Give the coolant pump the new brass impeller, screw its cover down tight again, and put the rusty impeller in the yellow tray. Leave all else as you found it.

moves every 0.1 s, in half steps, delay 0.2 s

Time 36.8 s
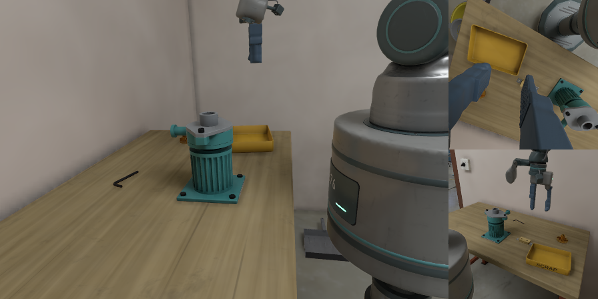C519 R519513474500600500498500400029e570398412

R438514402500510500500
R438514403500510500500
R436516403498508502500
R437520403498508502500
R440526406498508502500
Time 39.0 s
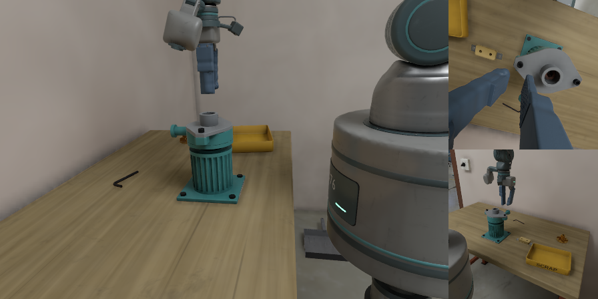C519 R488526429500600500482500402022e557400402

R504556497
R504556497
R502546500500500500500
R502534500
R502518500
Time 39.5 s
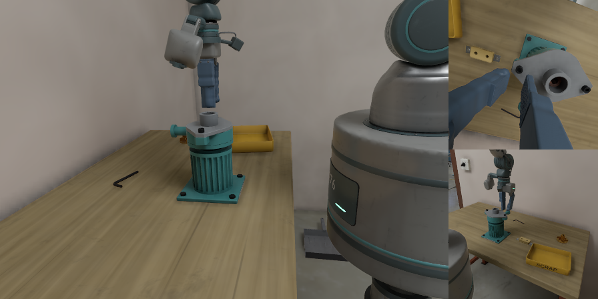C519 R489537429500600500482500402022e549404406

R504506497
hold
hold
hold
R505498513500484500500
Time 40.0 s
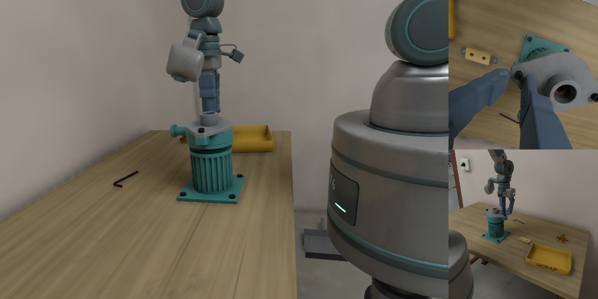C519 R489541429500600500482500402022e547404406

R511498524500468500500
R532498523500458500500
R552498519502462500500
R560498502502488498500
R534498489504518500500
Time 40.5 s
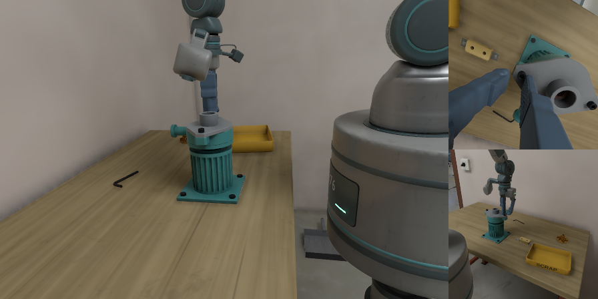C519 R490541429499600499502499400022e550403407

R477498487504538498500
R440500494502540498500
R453500514500526498500
R497500523
R539496513500502502500
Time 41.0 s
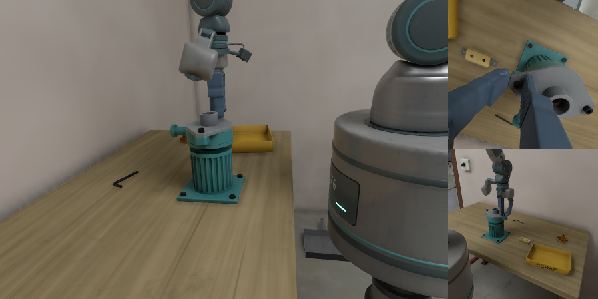C519 R489541429500600500483500401022e547405407

R560496502
R556496493
R528496486
R476496495
R442500504
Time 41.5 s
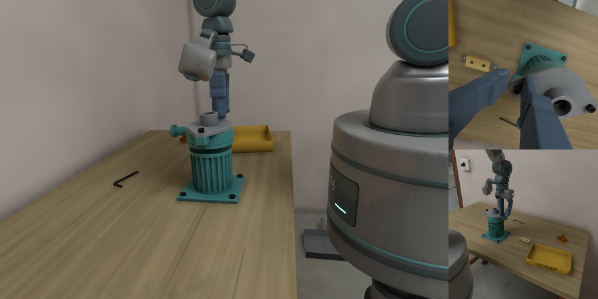C519 R496541429499600499481499402022e552402405

R453500518
R494500522
R539496511
R560496502
R556496493
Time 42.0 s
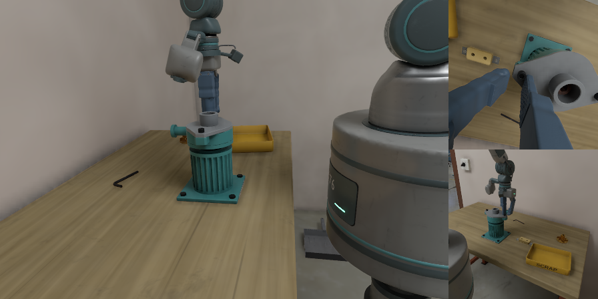C519 R489541430500600499481499402022e548404407

R528496486
R476496494
R442500503
R454500517
R496500521
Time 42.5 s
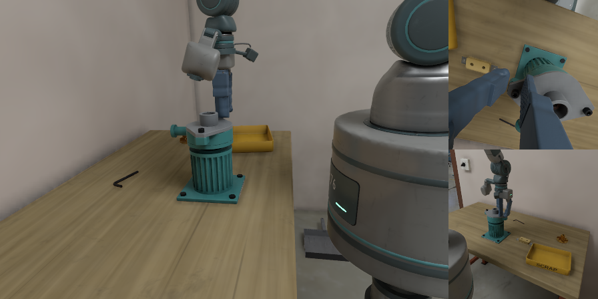C519 R493540428499600500481500402022e548404406

R539496511
R560496502
R556496493
R528496486
R476496494
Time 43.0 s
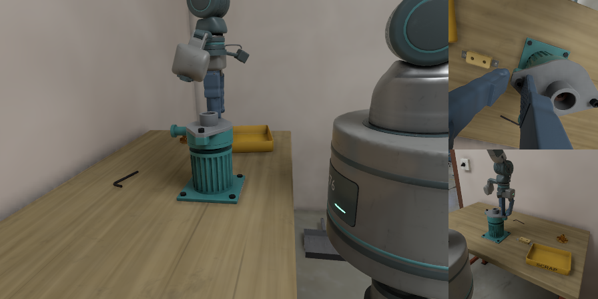C519 R494541429499600499481499402022e552402406

R442500503
R452500518
R496500521
R539496511
R562496502
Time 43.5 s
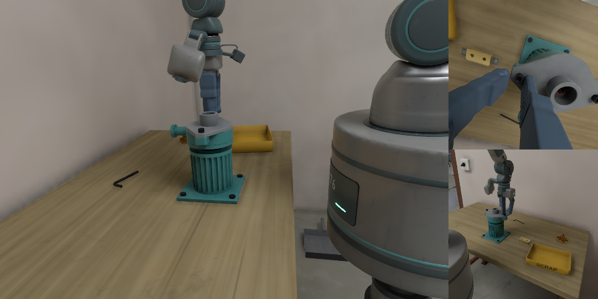C519 R488541430500600500481500402022e547405407

R555496491
R526496487
R476498494
R442500503
R454500517
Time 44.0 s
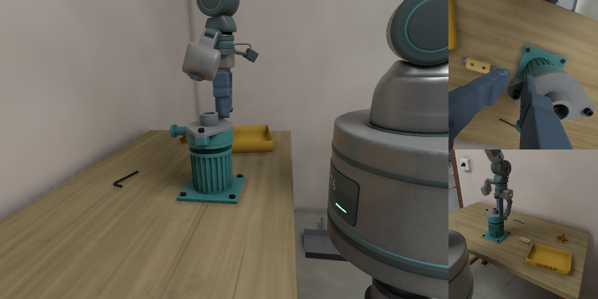C519 R496540428499600500481500402022e551403405

R494498522
R539496513
R560496502
R557496491
R528496486
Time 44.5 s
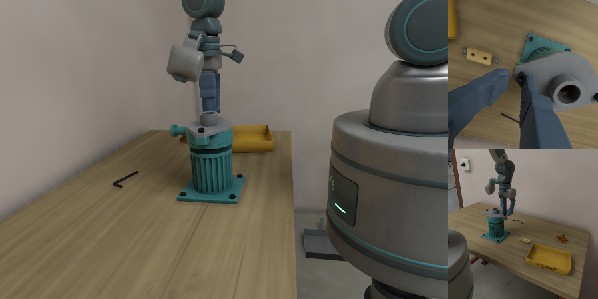C519 R491541430500600499481499402022e550403406

R476496494
R442498503
R454500517
R496500521
R539498513
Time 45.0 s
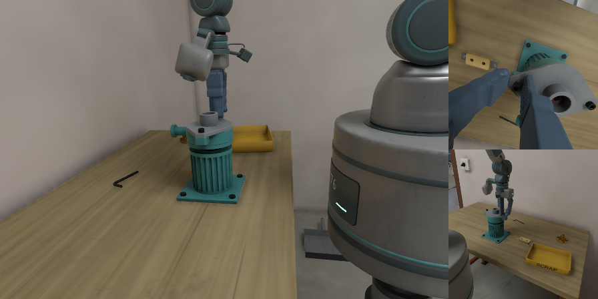C519 R489541429500600500481500402022e547405407

R560498502
R557498491
R526496487
R474496493
R442498503
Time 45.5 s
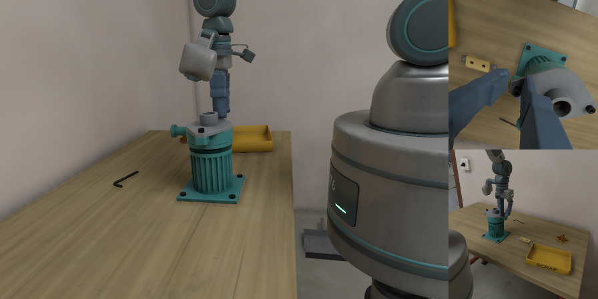C519 R497541429499600500481499402022e552402405

R454500517
R496500523
R539498511
R558496503
R551496492
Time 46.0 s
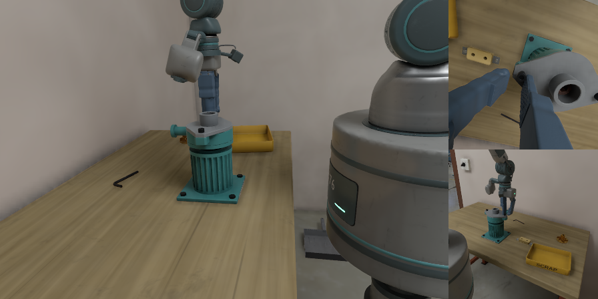C519 R489541430500600499481499402022e548404407

R528496486
R508496486
R502498489
hold
hold
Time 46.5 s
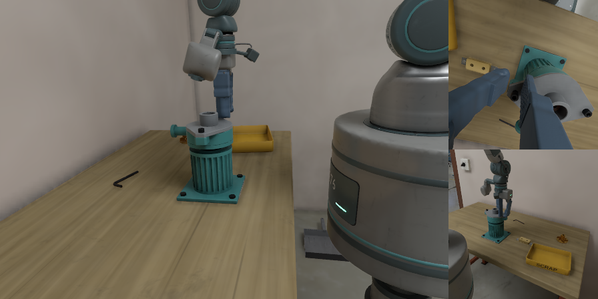C519 R497541428500600500481500402022e552402405

hold
hold
R502484498
R502468498
R501456494
R497454486
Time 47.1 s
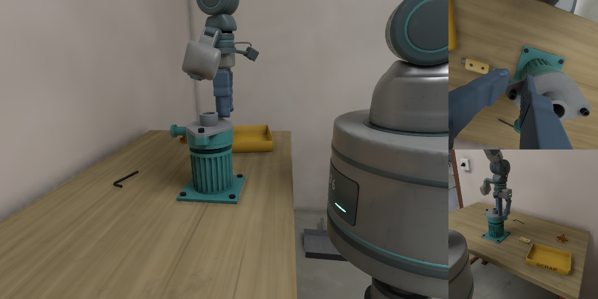C519 R497538427500600500481500402022e554401404

R488460468
R478468451
R472480438
R471488434
R471494432
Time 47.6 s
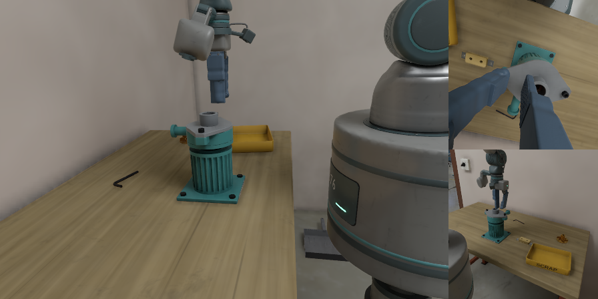C519 R493530419500600500481500402022e559399399

R471496432
R471500432
R471504434
R475514444
R481522457
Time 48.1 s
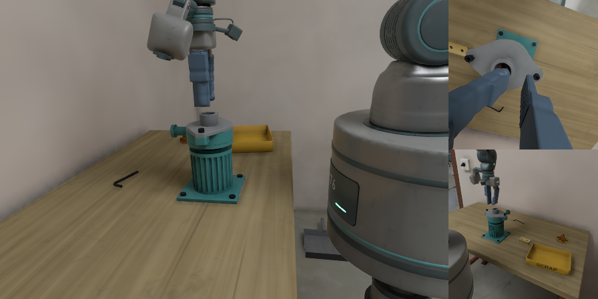C519 R485530402500600501481501402022e554400394

R491534475
R498540490
R502540500
R502532502
R502518500
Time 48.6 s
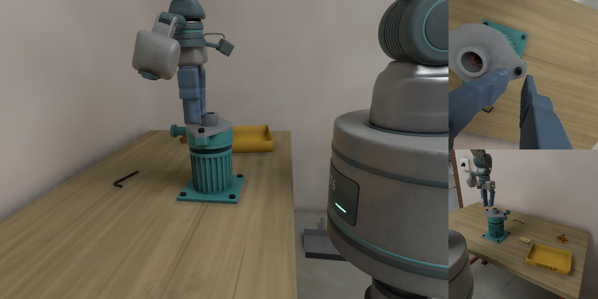C519 R482538396500600500481500402022e546403393

hold
hold
hold
R505498515500484500500
R512498528500468500500
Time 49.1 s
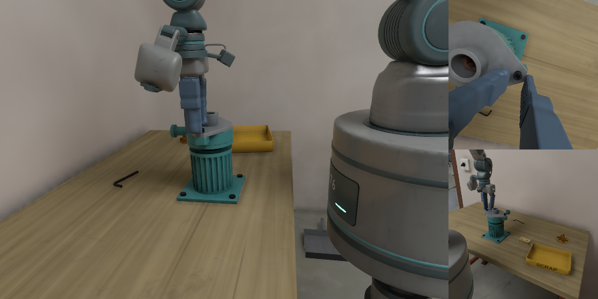C519 R482541396500600500481500402022e545404393

R530498525500458500500
R552498519502462500500
R560498504502488496500
R540498490502518496500
R481498489502538498500
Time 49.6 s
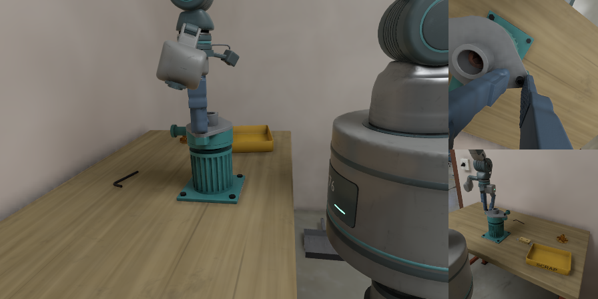C519 R489541397499600499506499400022e550402394

R442500496502540498500
R453502514502526500500
R495500523
R539496513500502502500
R562496504
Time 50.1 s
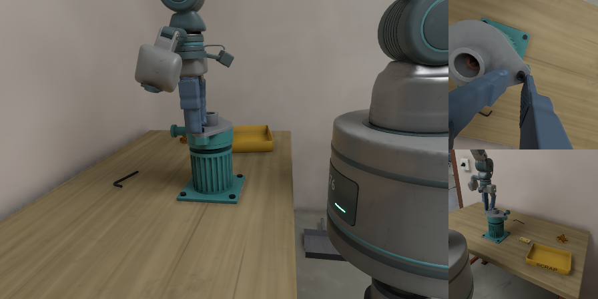C519 R482541398500600500481500402022e545404394

R556496493
R528496486
R478496494
R442498505
R455500519
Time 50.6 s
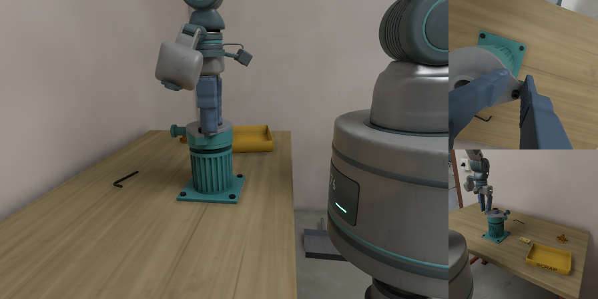C519 R489541396499600500481500402022e549402392

R494500524
R539496513
R560496502
R560496492
R530496488
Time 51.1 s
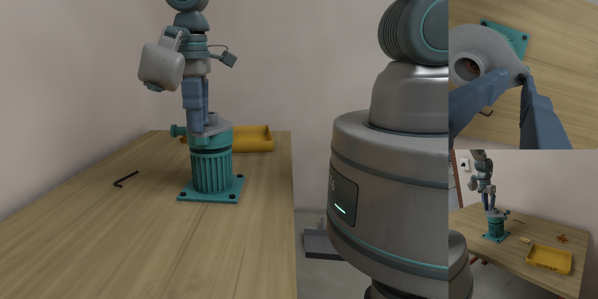C519 R486541397499600499481499402022e548403393

R478496494
R440498504
R452500518
R494500524
R540496515
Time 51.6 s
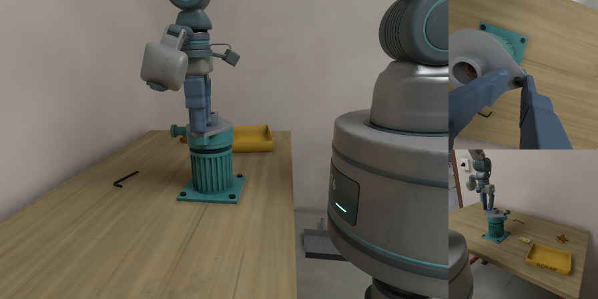C519 R482541397500600500481500402022e544404393

R562496502
R560496492
R530496486
R478496494
R440498506
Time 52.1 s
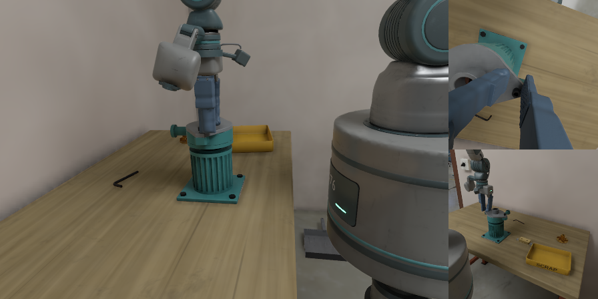C519 R490541396499600500481500402022e550402393

R453502519
R494500524
R539496513
R562496502
R560496492
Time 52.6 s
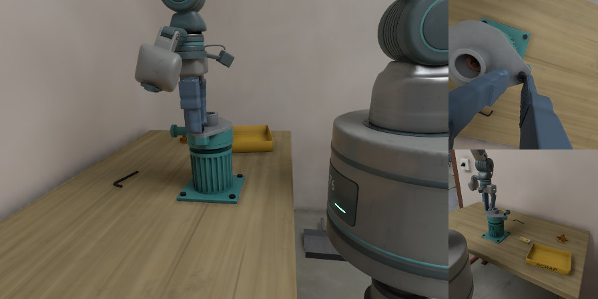C519 R483541397499600500481499402022e546404394

R530496486
R476496494
R440498506
R455500519
R496500523
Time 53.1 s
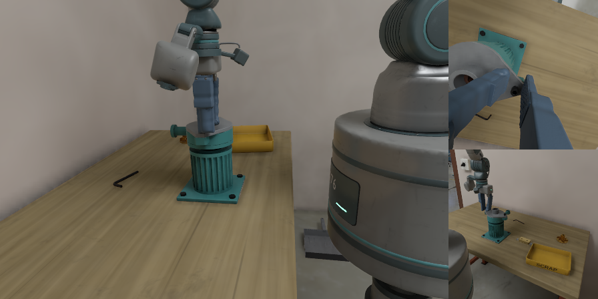C519 R485541396500600500481500402022e546403393

R539496513
R560496502
R558496492
R528496486
R478498494
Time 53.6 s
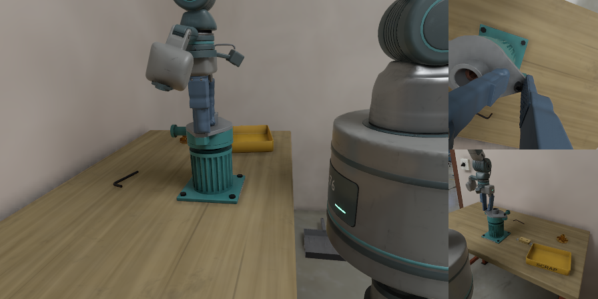C519 R489541396499600499481499402022e550402393

R442498505
R455500519
R494500524
R539498513
R562496502
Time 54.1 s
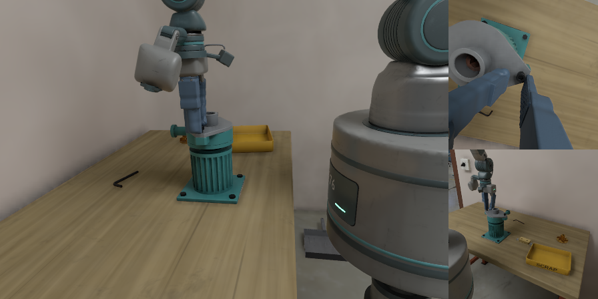C519 R482541398500600500481500402022e545404394

R558496492
R528496486
R474498493
R442500503
R455500519
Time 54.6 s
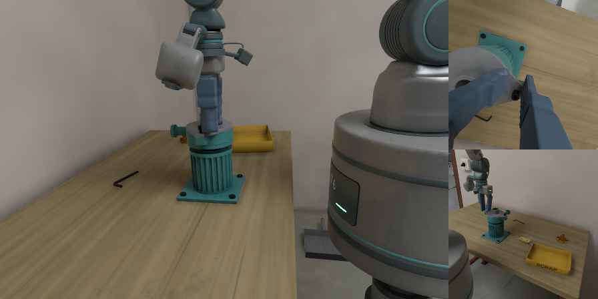C519 R489540396499600500481500402022e549402392

R497500525
R539496513
R560496502
R551496492
R528496486
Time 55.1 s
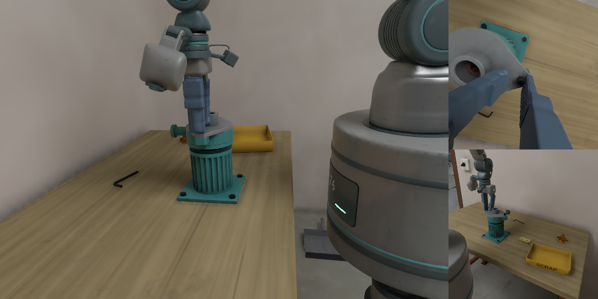C519 R487541397500600500481500402022e548403393

R509498486
hold
hold
hold
hold
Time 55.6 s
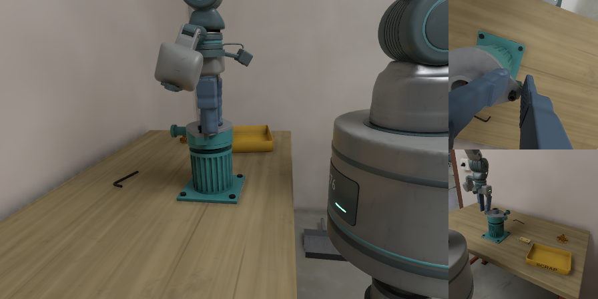C519 R491541395500600500481500402022e550402392

hold
R502482500
R502466500
R502454502
R501454504500500500533
R498454519
R495460536
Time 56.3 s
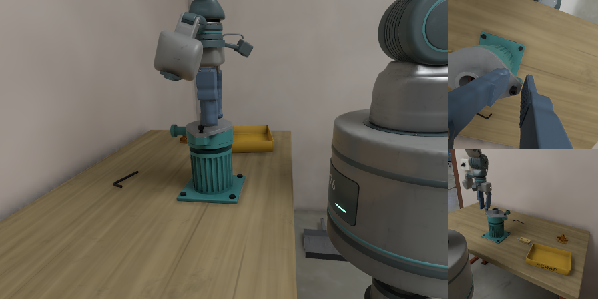C519 R491535395500600500481500402022e556399392

R490472555
R488488562
R492510551
R496526531
R500536512
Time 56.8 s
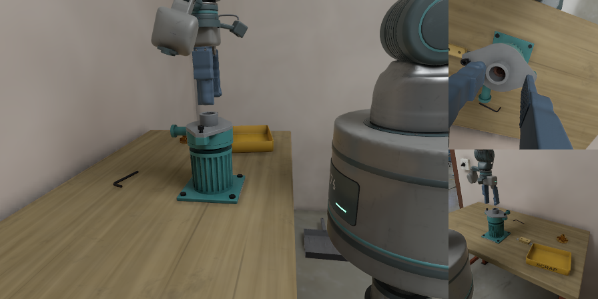C519 R488528406500600500481499402055e557399395

R503540504
R504540499
R502536500
R500522502
R503512506
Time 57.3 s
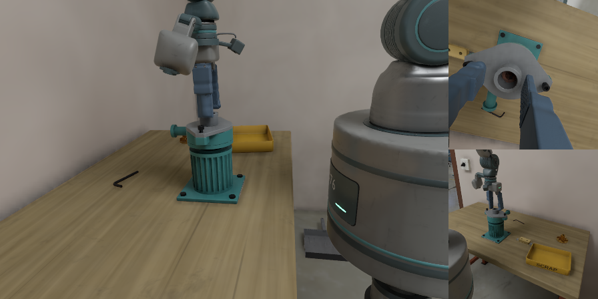C519 R488538409500600500481500402055e549402397

hold
hold
hold
R502498500500500500460
R502498500500500500460
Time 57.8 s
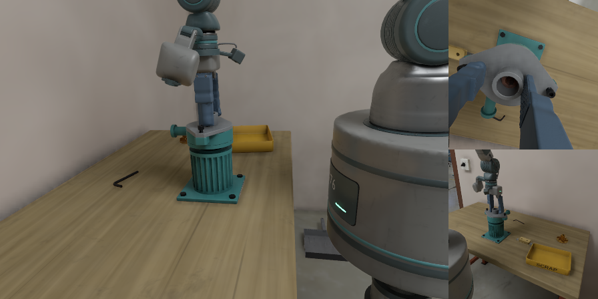C519 R488540410500600500481500402055e548403398

R502498500500500500460
R502498500500500500490
R502498500500500500490
R502498500500500500490
hold
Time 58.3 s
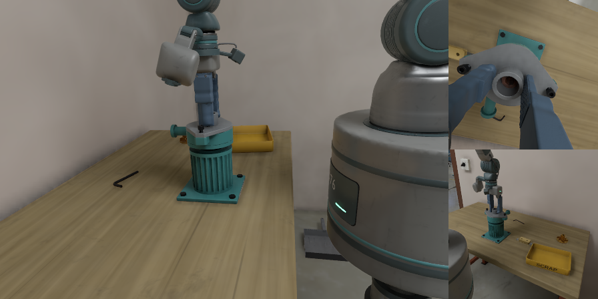C519 R488540410500600500481500402041e548403398

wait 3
R502488500
R502482500
R502476500
R502474500
R502474500
R500478500
R500468500
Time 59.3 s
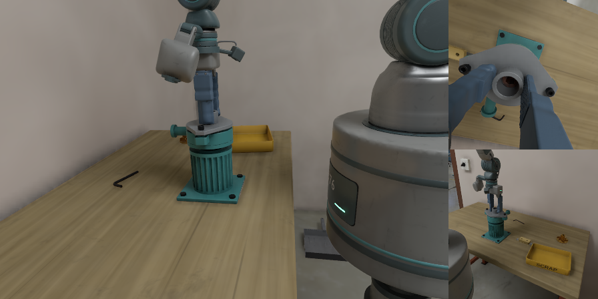C519 R488539410500600499481499402041e550402398

R502468500504500499500
R502470500
R502480500
hold
R502486500
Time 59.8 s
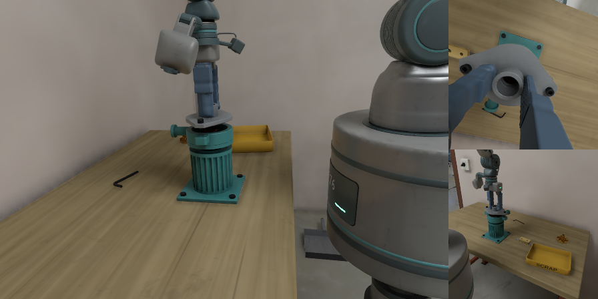C519 R488535410500600499481499402041e552401397

R502486500504500501500
hold
hold
hold
R502468500
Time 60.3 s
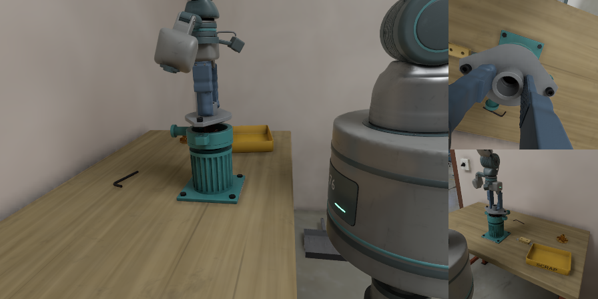C519 R488535410500600500481500402041e553401397

R501450496
R497442476
R492450451
R484462420
R480468398
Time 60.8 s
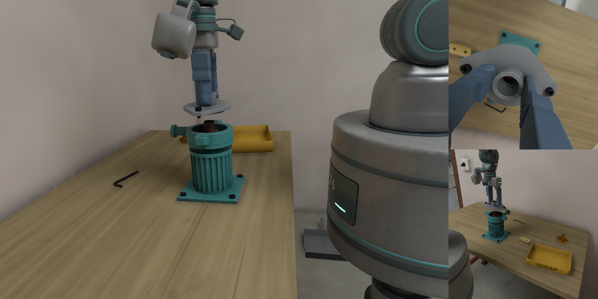C519 R487527406500600500481500402041e557399395

R478476386
R477480384
R478484386
R479484390
R482488406
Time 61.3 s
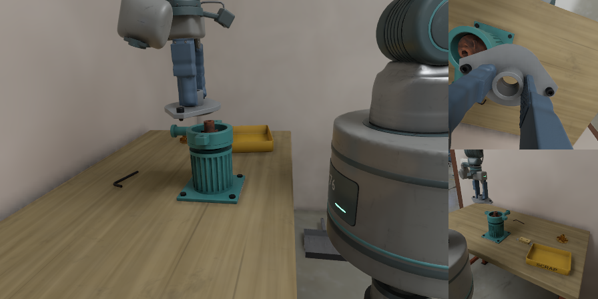C519 R481524379500600501481501402041e555400386

R485494425
R490518449
R493546467
R496578478
R499594486
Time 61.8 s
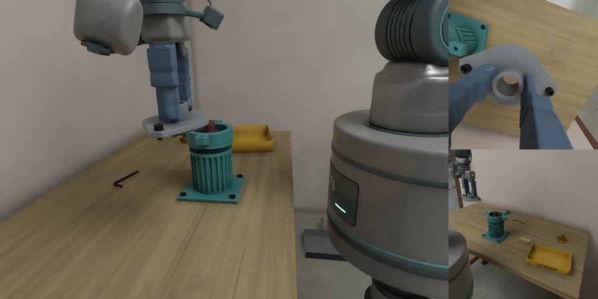C519 R478530361500600500481500402041e548403379

R502604491
R504604497
R502604500
R502600502
R502588502
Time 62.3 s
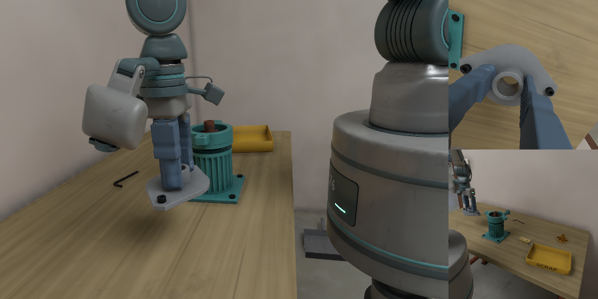C519 R477558358499600500481500402041e529415373

R505570503
R505546503
R505538503500500500514
R503518504
hold
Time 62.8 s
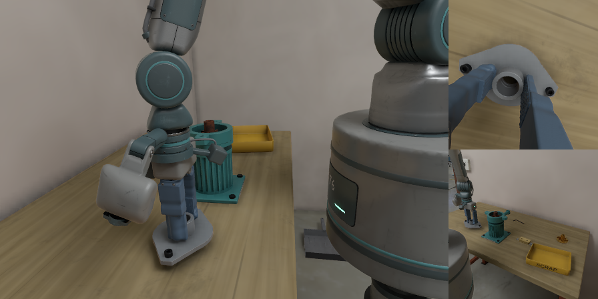C519 R477577357499600500481500402041e517426370

hold
hold
hold
hold
hold
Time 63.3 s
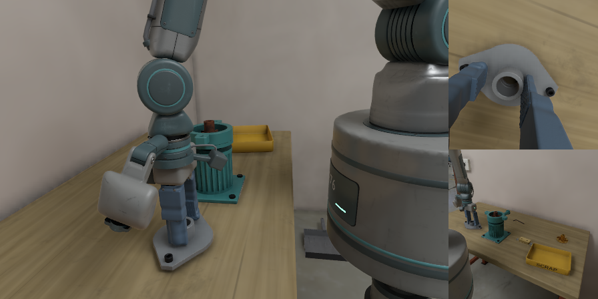C519 R477578357499600500481500402056e516427369

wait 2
R502496500
R501490496
R501474496
R502456500
R505440503
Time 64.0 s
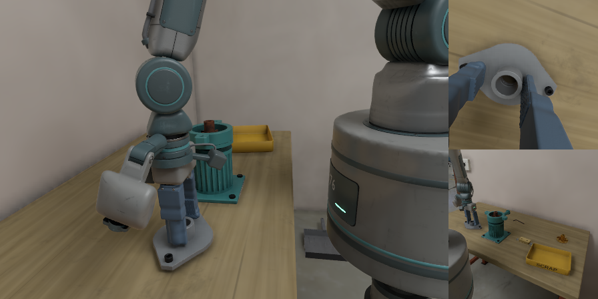C519 R477576357500600500481500402056e517426369

R503428506
R504412511
R506398519500500498479
R509394533
R511398545
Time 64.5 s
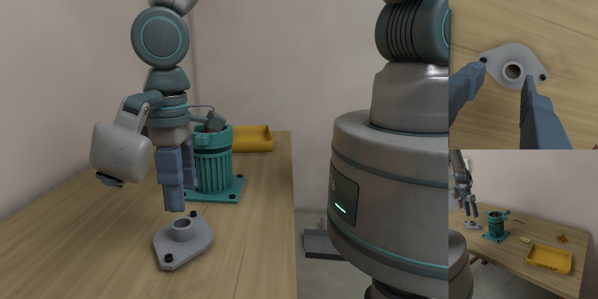C519 R477557359500600500481500402056e530414374

R514406560
R517416574
R521430586
R523444595
R524458603
